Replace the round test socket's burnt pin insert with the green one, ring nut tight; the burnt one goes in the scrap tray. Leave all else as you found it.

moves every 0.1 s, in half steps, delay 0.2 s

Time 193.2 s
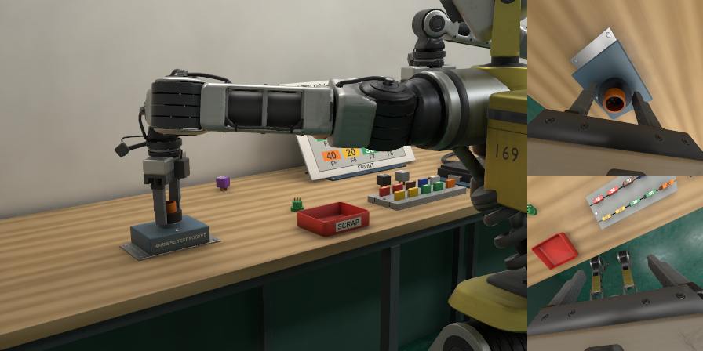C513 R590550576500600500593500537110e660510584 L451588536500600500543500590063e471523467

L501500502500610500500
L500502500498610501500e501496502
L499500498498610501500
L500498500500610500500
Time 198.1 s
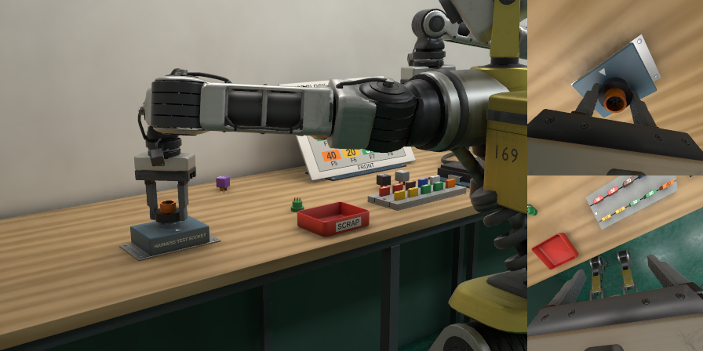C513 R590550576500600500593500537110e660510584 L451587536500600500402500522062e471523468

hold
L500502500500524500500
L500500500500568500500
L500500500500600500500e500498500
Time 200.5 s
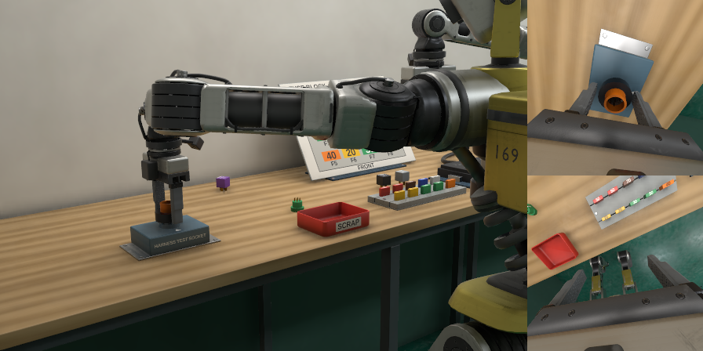C513 R590550576500600500593500537110e660510584 L451588536500600500531500405063e471524468

L500500500500542500500
hold
L500500500500500500500
hold
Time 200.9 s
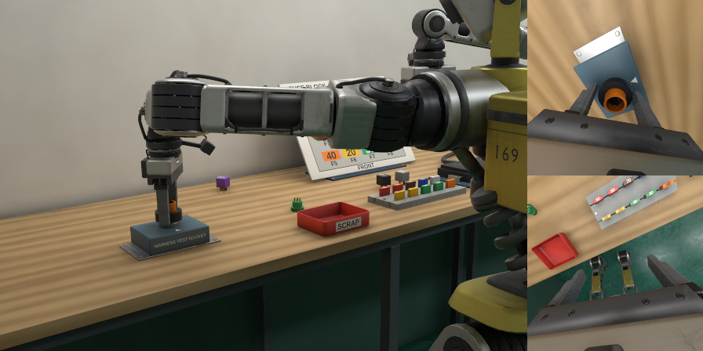C513 R590550576500600500593500537110e660510584 L451588536500600500492500400063e471524468

L500500500500500500460
L500500500500500500460
L500500500500500500460
L500500500500500500490
L500500500500474500490
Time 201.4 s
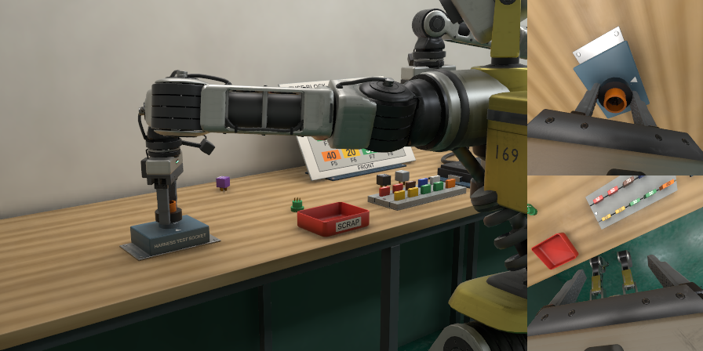C513 R590550576500600500593500537110e660510584 L451588536500600500492500400052e471524468

L500500500500430500490
L500500500500400500500
L500500500500392500500e500498500
L500500500500390500500
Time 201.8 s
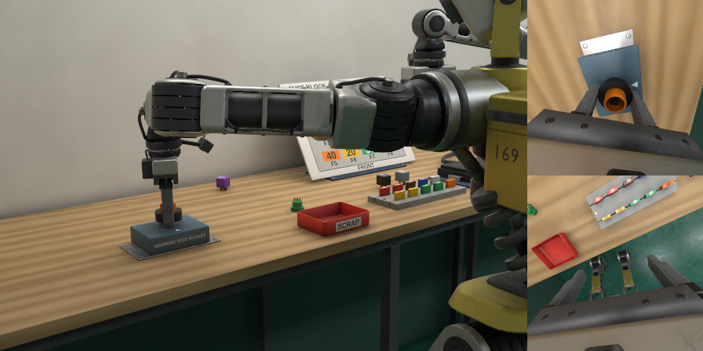C513 R590550576500600500593500537110e660510584 L451588536500600500535500406052e471524468

L501498502500390500500
L500498500501390502500e500498500
L500498500501388502500
L500498500501388502500
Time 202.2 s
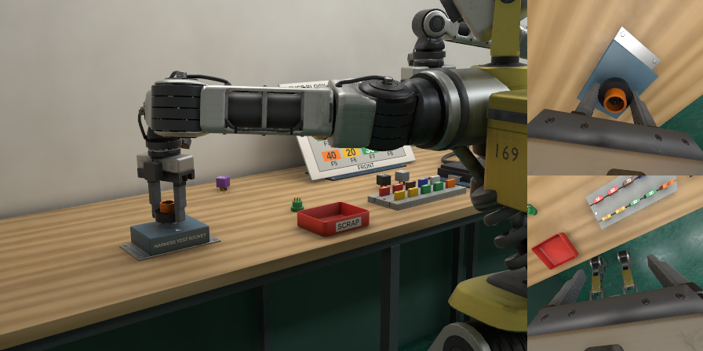C513 R590550576500600500593500537110e660510584 L451588536500600500596500472052e471524467

L498498501501390502500e502494499
L498498501501390502500
L498498501500388500500
L498498501500388500500
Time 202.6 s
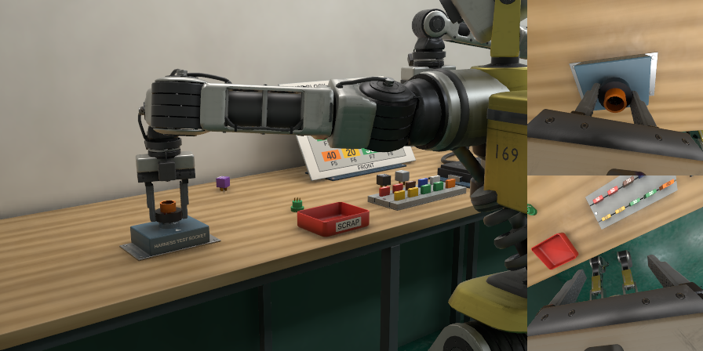C513 R590550576500600500593500537110e660510584 L451588536500600500585500553052e471523468

L498498501501390502500
L498496501501390502500e500496500
L498496501500390500500
L498496501500388500500
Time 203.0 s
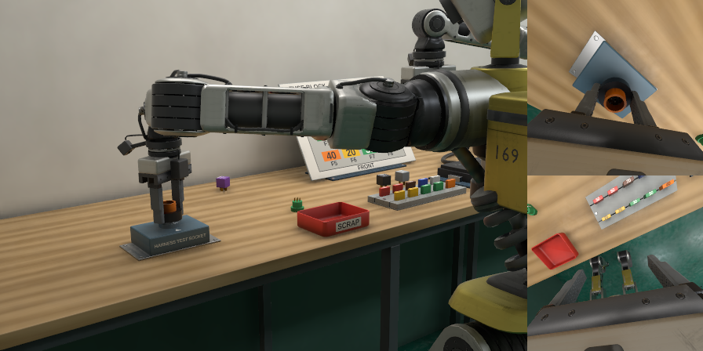C513 R590550576500600500593500537110e660510584 L451587536500600500529500596052e471523467

L498496501501388502500
L498496501501390502500e502492499
L498496501500390500500
L498496501500388500500
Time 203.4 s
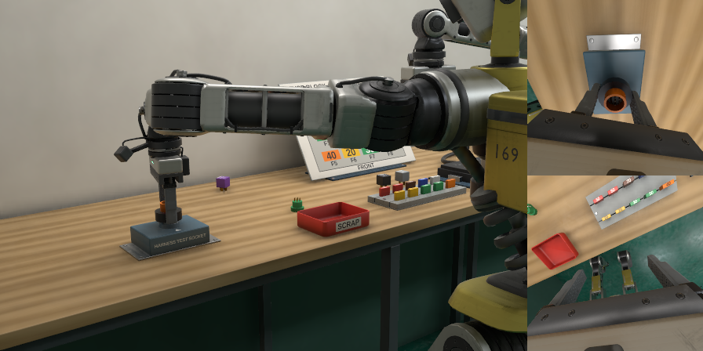C513 R590550576500600500593500537110e660510584 L451587536500600500449500586052e471523468

L500496500501388502500
L500496500501414502500
L500496500500460500500
L500496500500490500500
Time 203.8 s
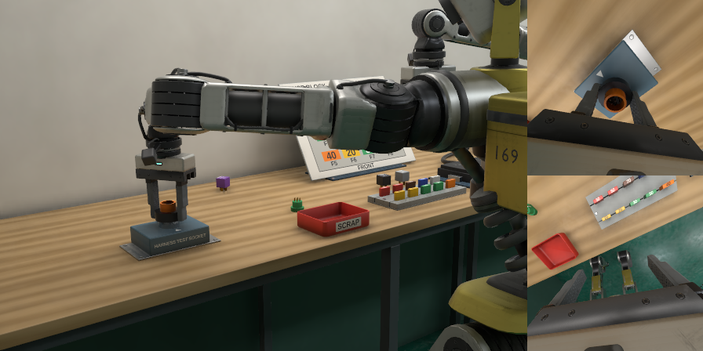C513 R590550576500600500593500537110e660510584 L451587536500600500404500526052e471523468

hold
hold
L500496500500500500511
hold
L500496500
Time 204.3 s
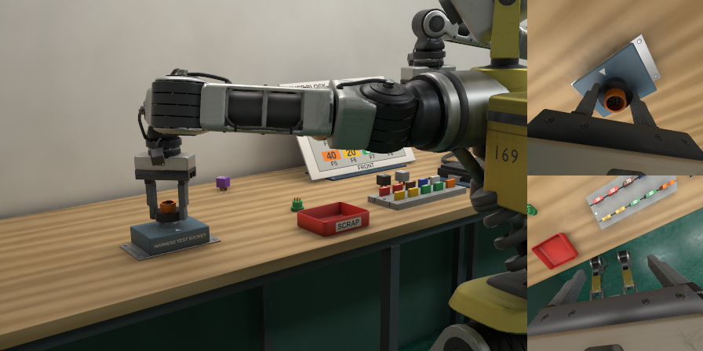C513 R590550576500600500593500537110e660510584 L451587536500600500402500522052e471523468

hold
L500502500500524500500
L500502500500568500500e500498500
L500502500500600500500
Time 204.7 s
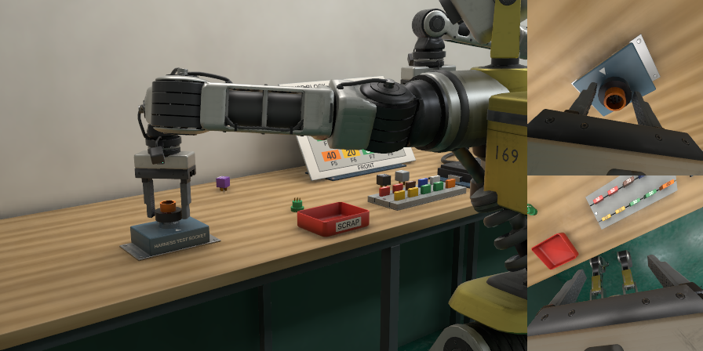C513 R590550576500600500593500537110e660510584 L451587536500600500403500524063e471523468

L500500500500610500500
L499500498500610500500e500500500
L500500500500610500500
L500500500500612500500
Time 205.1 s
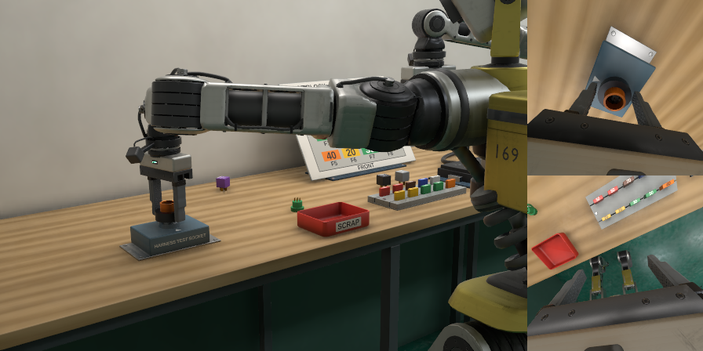C513 R590550576500600500593500537110e660510584 L451587536500600500444500583063e471523468

L502502499498612501500
L500502500500610500500e502494499
L500500500500610500500
L500498500500610500500
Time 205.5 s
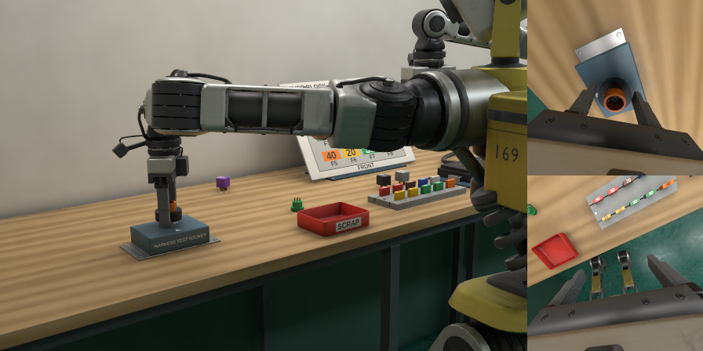C513 R590550576500600500593500537110e660510584 L451587536500600500533500594063e471523468

L500502500498610501500
L500502500500610500500
L500500500500612500500
L499500498500610500500e500496500
